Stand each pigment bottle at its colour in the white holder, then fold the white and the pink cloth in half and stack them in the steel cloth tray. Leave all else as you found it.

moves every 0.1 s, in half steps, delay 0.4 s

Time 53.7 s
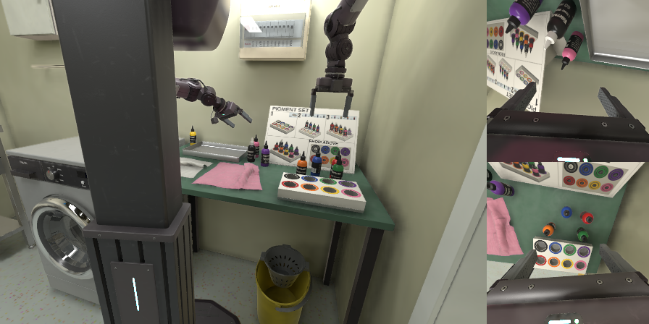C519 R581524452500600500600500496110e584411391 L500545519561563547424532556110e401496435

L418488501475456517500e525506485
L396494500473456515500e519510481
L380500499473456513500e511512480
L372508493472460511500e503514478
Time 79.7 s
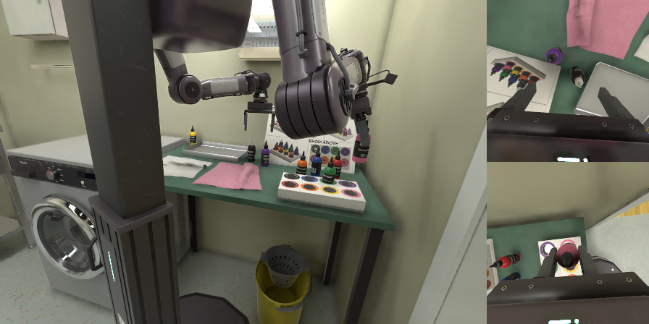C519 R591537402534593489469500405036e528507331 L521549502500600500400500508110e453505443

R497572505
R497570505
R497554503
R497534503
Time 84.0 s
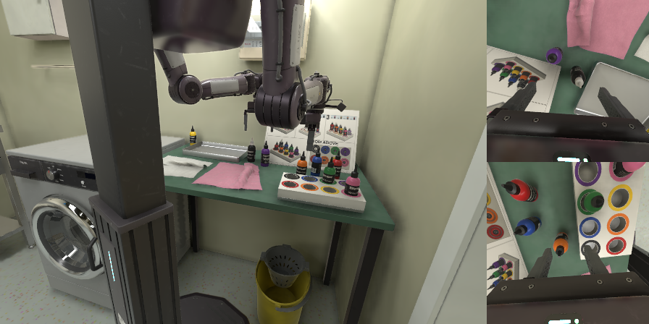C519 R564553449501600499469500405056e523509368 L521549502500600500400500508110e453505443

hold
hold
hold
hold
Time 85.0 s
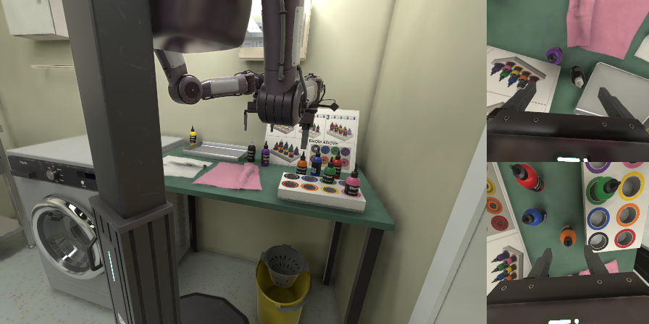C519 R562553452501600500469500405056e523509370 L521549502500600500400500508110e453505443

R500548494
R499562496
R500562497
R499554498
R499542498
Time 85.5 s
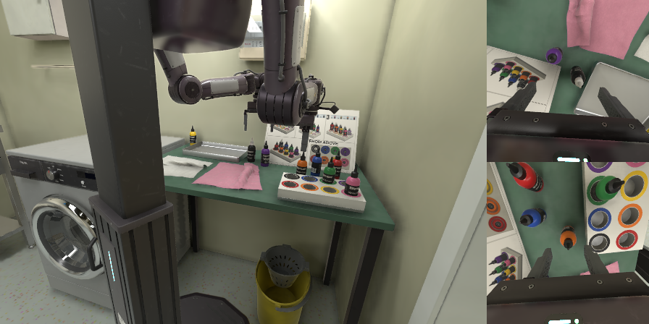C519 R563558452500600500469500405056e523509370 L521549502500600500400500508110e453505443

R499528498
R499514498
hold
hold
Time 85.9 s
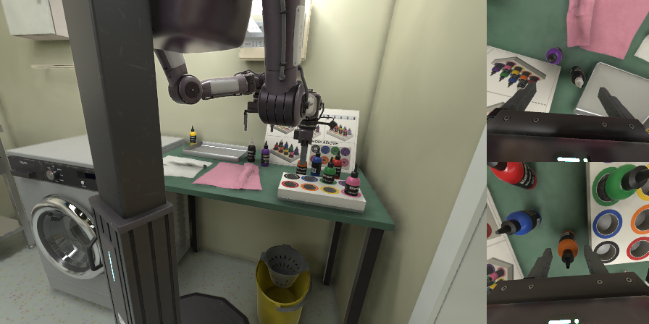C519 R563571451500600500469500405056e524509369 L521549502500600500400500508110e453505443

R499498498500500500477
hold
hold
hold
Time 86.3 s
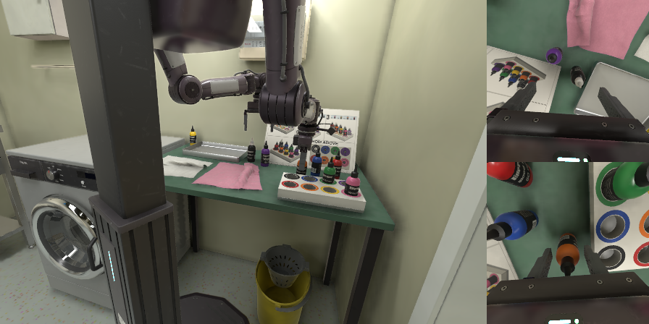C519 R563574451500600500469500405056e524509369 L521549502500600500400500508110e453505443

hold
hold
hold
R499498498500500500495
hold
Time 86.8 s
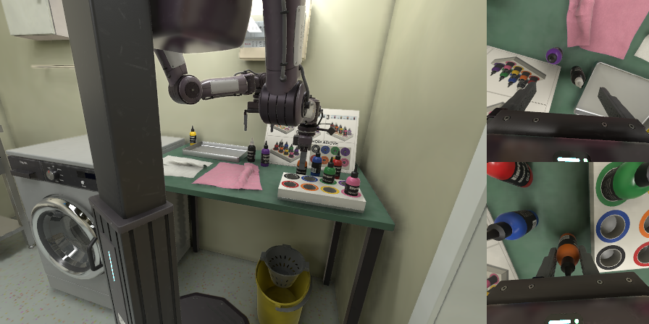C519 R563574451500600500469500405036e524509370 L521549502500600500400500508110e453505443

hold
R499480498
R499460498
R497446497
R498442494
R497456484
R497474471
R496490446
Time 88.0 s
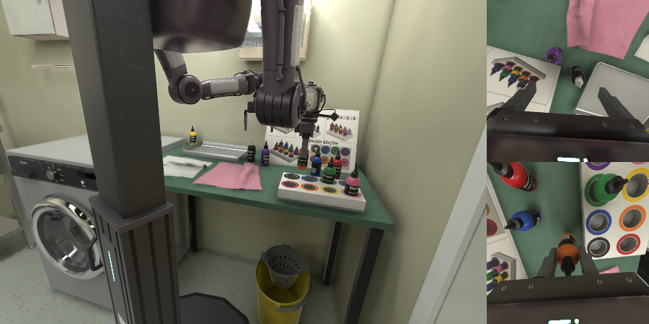C519 R562560447500600500469500405036e520510364 L521549502500600500400500508110e453505443

R491500408
R492500428
R496498451
R498498476
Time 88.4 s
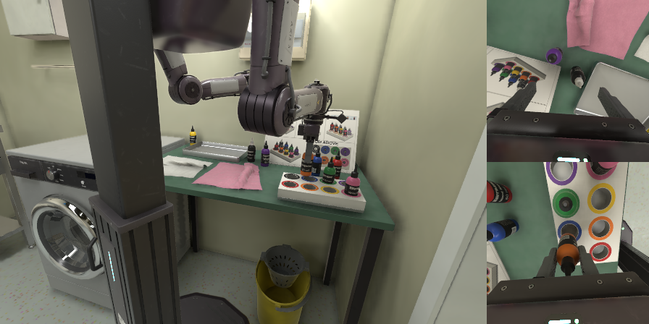C519 R561560426500600501469501405036e509511349 L521549502500600500400500508110e453505443

hold
hold
hold
hold
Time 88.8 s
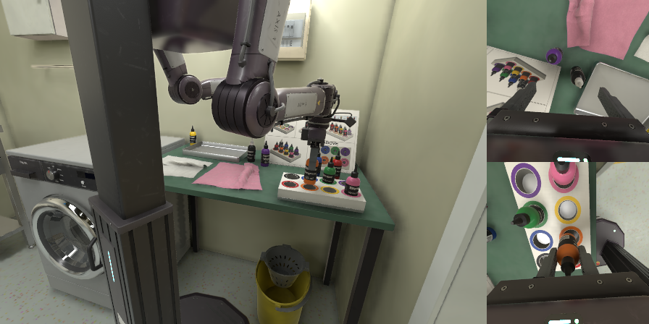C519 R560560412500600500469500405036e503509342 L521549502500600500400500508110e453505443

R497510497
R497522497
R497528497
R497532500
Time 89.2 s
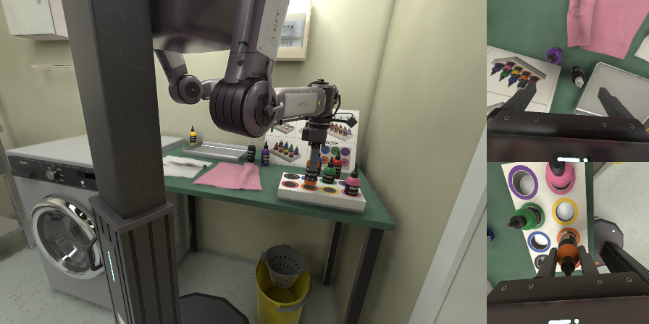C519 R560561412500600500469500405036e503509342 L522549502500600500400500508110e453505443

R497532500
R499530498500500500513
R499518498
hold
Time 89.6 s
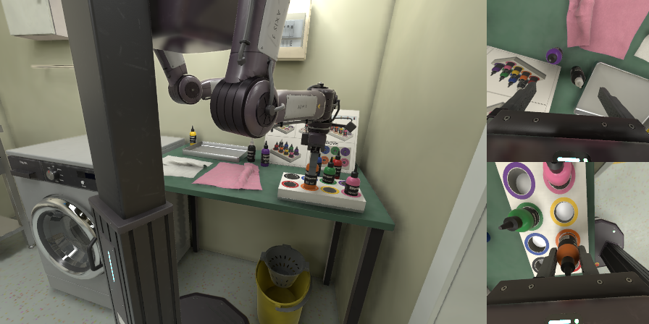C519 R560566412500600500469500405036e504509341 L521549502500600500400500508110e453505443

hold
hold
hold
R499480498 L481500511
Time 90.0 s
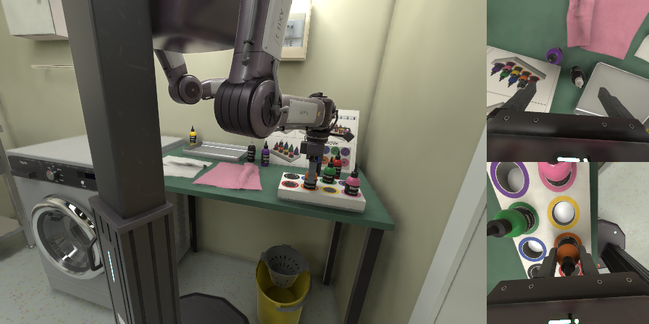C519 R560571412499600500469500405048e505509341 L521549502500600500400500508110e453505443

R499458498 L462500527503498500460
R496434498 L441502545504494499460
R496418498 L423502557506492500460
R497428500 L413502565506494500500
R500450500e494500521 L412504566506494500500
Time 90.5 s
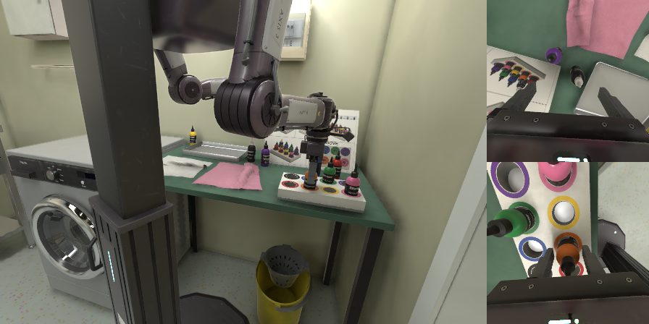C519 R560568412499600500469500405049e504509341 L519549504500600500400500508110e451505444

R500474500e497500515 L413504568506492500460
Re501500507 L413502568506492500473
L412502566507494502500
L412502566508494501500
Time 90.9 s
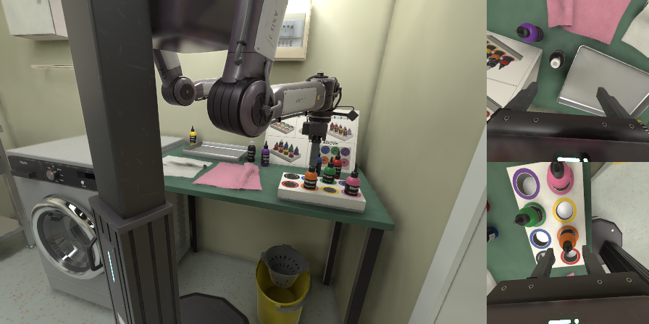C519 R559553412500600500469500405049e501509344 L502550517500600504400500503090e444507445

L412502566507492499500
L412502566506492500500
L412502566507494502500
R500500497 L413502568507494502500
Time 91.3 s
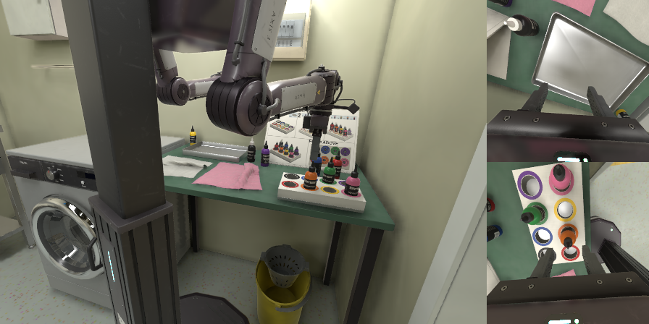C519 R559551412499600500469500405049e501509345 L483551532499600509400499498056e439506449

L413502565506492500500
L413502565507492499500
L412502566508494501500
L413500565507494502500
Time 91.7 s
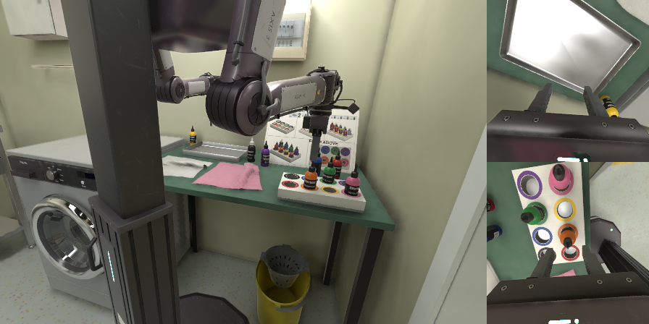C519 R559551412499600500469500405049e501509345 L464552547498599513400499493056e434504456

L415500564506492500500
L420500560506492500500
L436498546506494500500
L458498530
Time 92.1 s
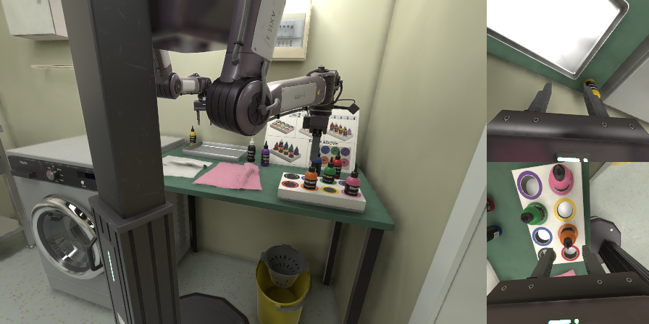C519 R559551412500600500469500405049e501509345 L445553562497598517401500487056e429499465

L479498512503498500500
hold
hold
hold
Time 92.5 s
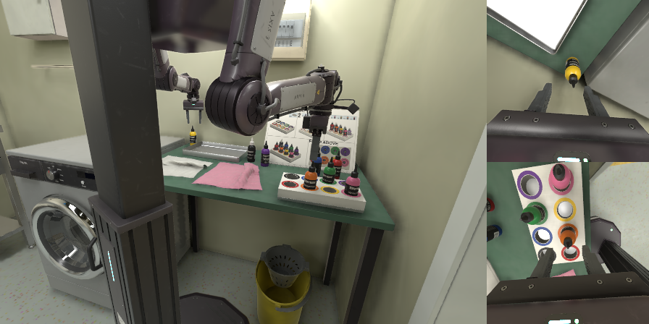C519 R559551412500600500469500405049e501509345 L429554574497598520402500483056e424493474

hold
hold
L502496496
L505496493
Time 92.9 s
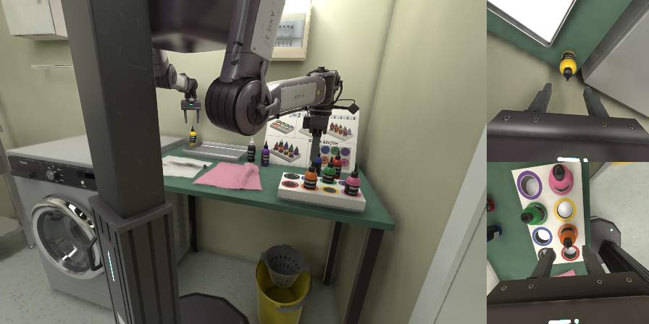C519 R559551412499600500469500405049e501509345 L427553576496598521402500482056e424493474

hold
hold
hold
L500510497
L500528497501502502500
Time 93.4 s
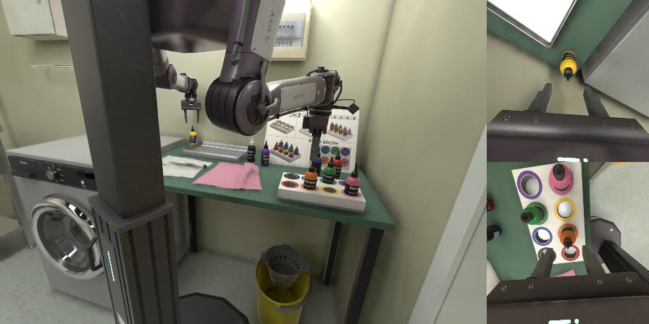C519 R559551412500600500469500405049e501509345 L428554575496598521402500482056e424493473

L500548497
L497560497
L499558498
L500550497
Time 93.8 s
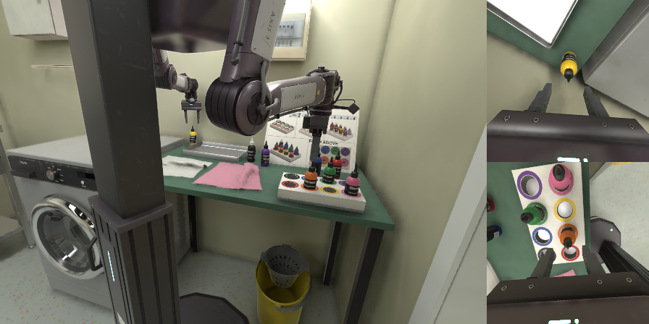C519 R559551412500600500469500405049e501509345 L428556575496598521402500482056e424493474

L502538496
L499526496
L499512496
hold
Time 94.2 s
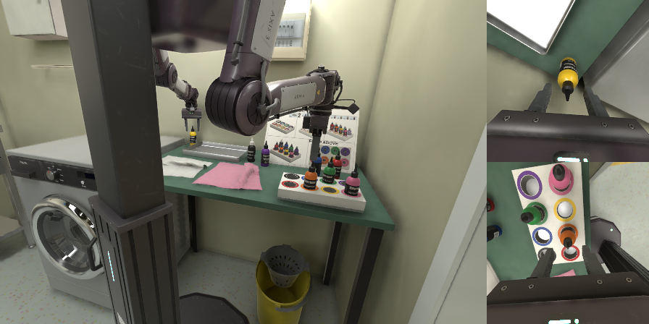C519 R559551412500600500469500405049e501509345 L428568576496598521401500483056e424490477

hold
L502496496500500500477
hold
hold
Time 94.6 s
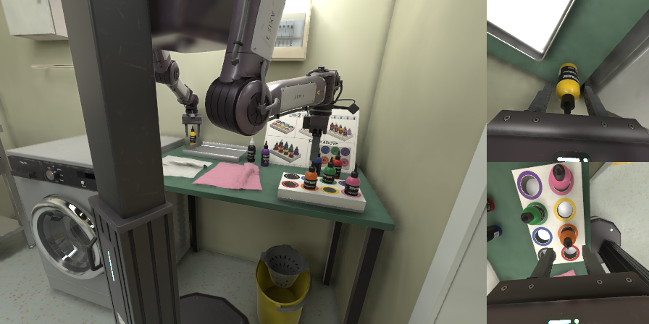C519 R559551412500600500469500405049e501509345 L428574575496598522401500483056e425489478

hold
hold
hold
hold
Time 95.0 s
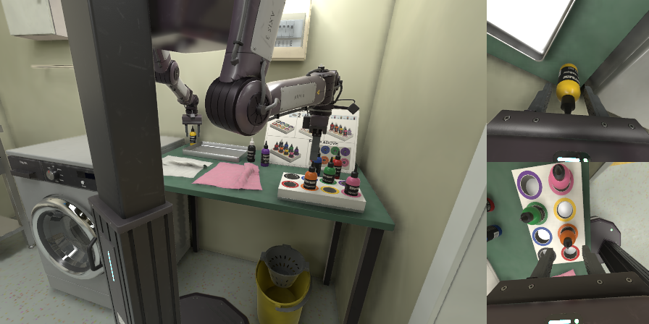C519 R559551412499600500469500405049e501509345 L428574575496598521401500483047e425489478

L499496496500500500495
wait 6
R493498485 L500474494
R484498469 L502452493
R472498448 L509444482
R462498433502500499500 L518448469502502499500
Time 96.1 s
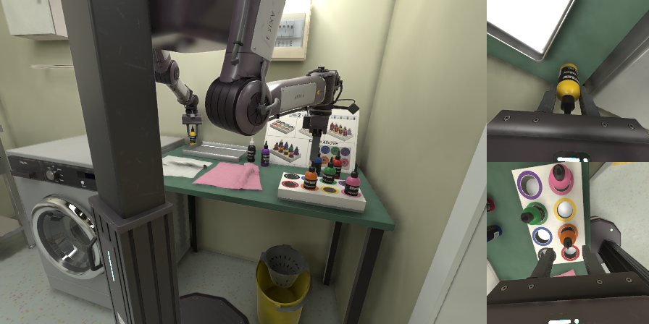C519 R559551412500600500469500405049e501509345 L428574575496598521401500483037e425489479

R460498427 L529462457502508499500
R462500430 L538478449500512500500e499530459
R471500446 L551484433498514501500
R480500464 L561482420500516500500
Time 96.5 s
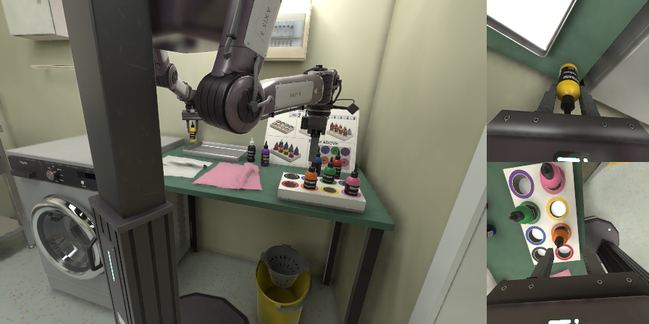C519 R555551405500600500469500405049e493505336 L429565573496598522401500483037e424495471

R492500481 L567480412500516500500
L568478409500516500500
L568478409500518500500
L567480412500518500500
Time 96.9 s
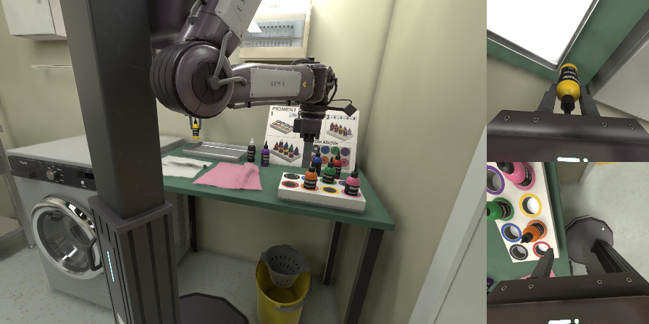C519 R547551392500600501469501405049e483498327 L438560561498597522400500492037e425503458

L567480412497518500500
L566480411497516500500
L566480411500516500500
L566480411500516500500
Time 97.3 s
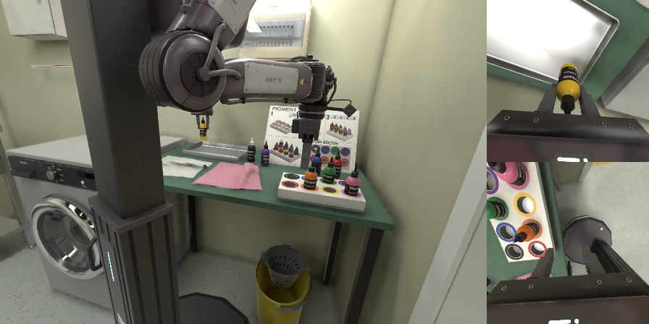C519 R547551390500600500469500405049e483498327 L453555542501597523400499505037e427509442

L566480411500518500500
L567480412499518498500
L567480412499516498500
L567480412500516500500
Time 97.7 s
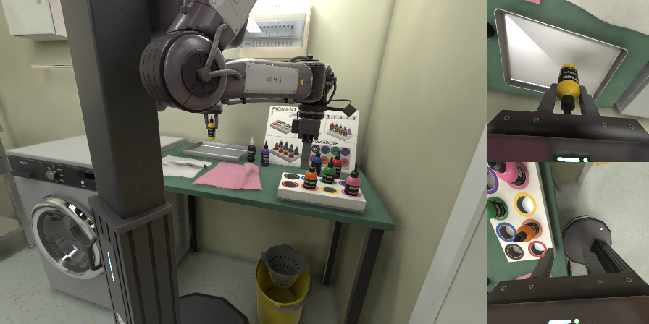C519 R547551390500600500469500405049e483498327 L468551523503597522402499517037e427511430

L564480412500518500500
L564480412500518500500
L564480412500516500500
L564480412499516498500e508500504
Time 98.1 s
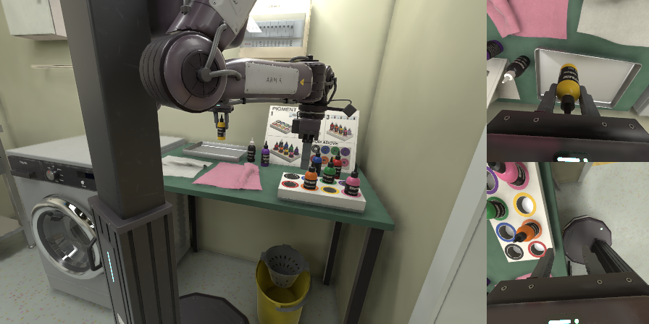C519 R547551390500600500469500405049e483498327 L482547503506597522405499530037e423511423

L566480413499516498500
L566480413500516500500
L563480413498518501500
L560480419497516500500
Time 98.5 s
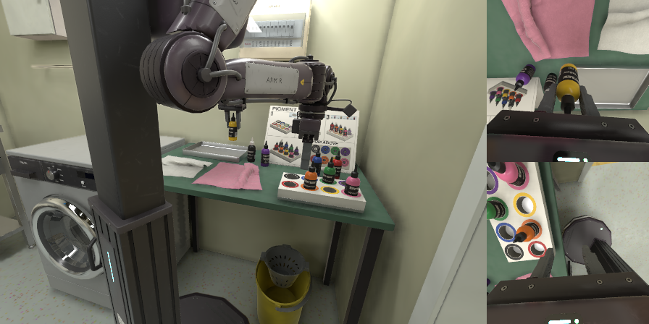C519 R547551390500600500469500405049e483498327 L497543484508597521409499542037e421510424

L547484435499512498500
L531490456500508500500
L515494477500506500500
hold
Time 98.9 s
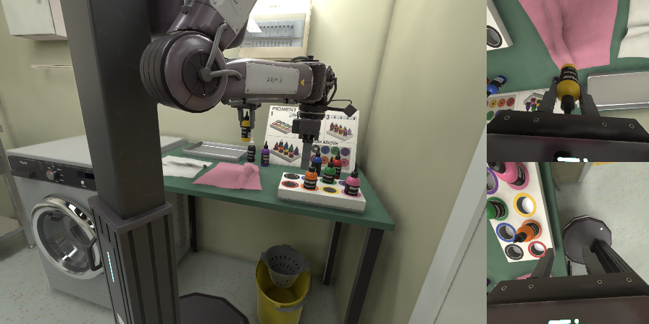C519 R547551390500600500469500405049e483498327 L511539465511598519415499553037e426511427

hold
hold
hold
hold
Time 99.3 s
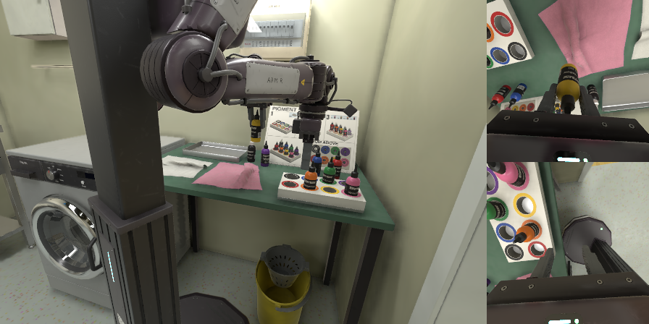C519 R547551390500600500469500405049e483498327 L517537457512598518418499558037e428511428

L498500501
L497502503
hold
hold
hold
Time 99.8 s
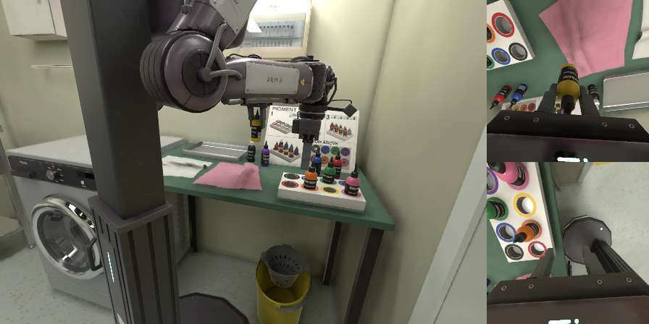C519 R547551390500600500469500405049e483498327 L517537457512598518418499558037e428511428

B500498497
B502491487
B505480472
B508469456
B509460443
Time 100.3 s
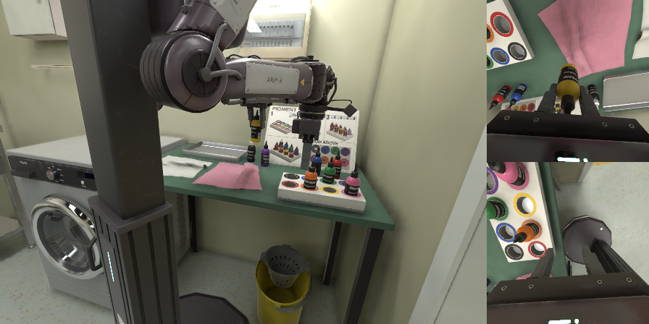C519 R547551390500600500469500405049e483498327 L517537457512598518419499558037e428511428

R507502493 B510454435
B510452433
B510454435
B508459442
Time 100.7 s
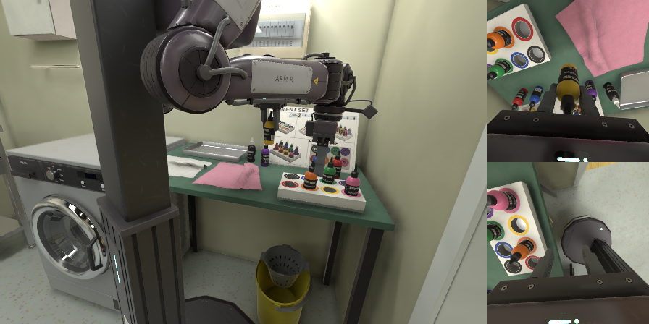C519 R559551374500600500457500410049e488498319 L538538444515598516426500568037e446511426

B507468453
B505478467
B502490484
hold
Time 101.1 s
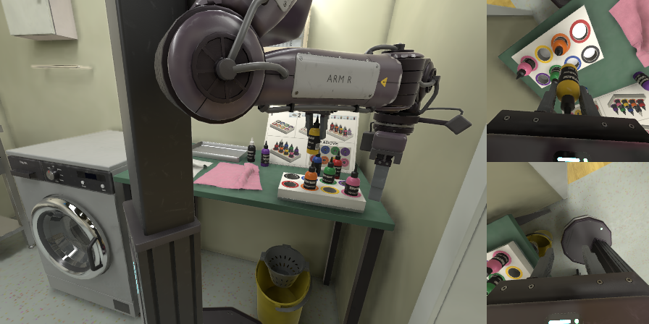C519 R575551343500600501440500420049e493498304 L569537416517598514441499581037e474511417

hold
hold
hold
hold
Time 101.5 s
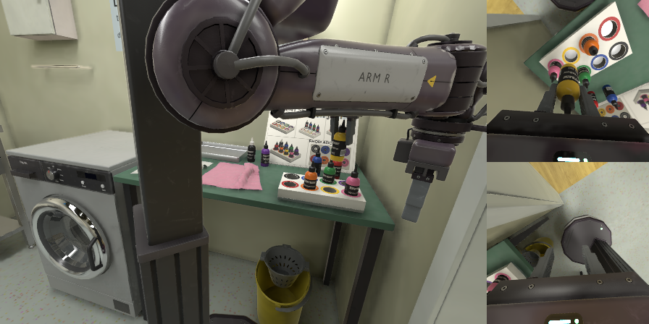C519 R578551333500600501435500424049e495498298 L576537407518598513446499584037e481511414

hold
hold
hold
hold
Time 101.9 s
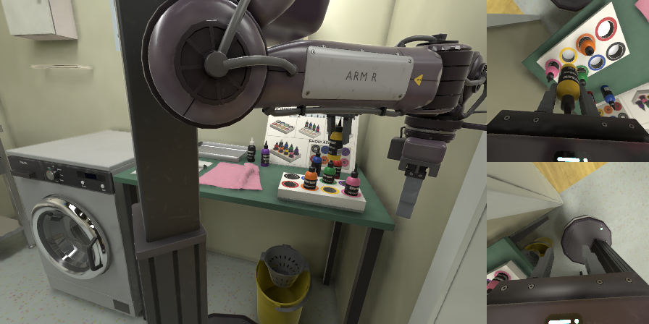C519 R577551334500600500436500423049e494498299 L575538408518598512446499584037e482511414

L497512501
L497528501
L497548501
L496564503
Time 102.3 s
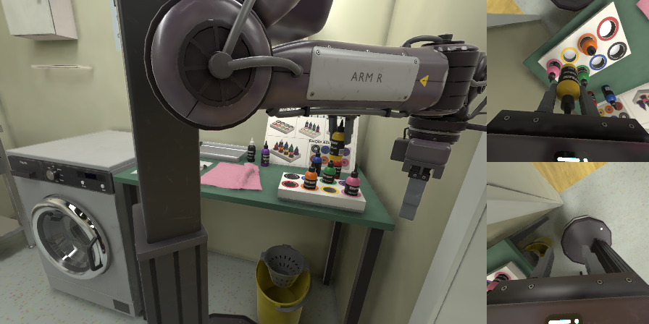C519 R578551334500600500436500424049e494498299 L575537408518598512446499584037e482511414

L497572505
L496568503
L497552501
L497534501
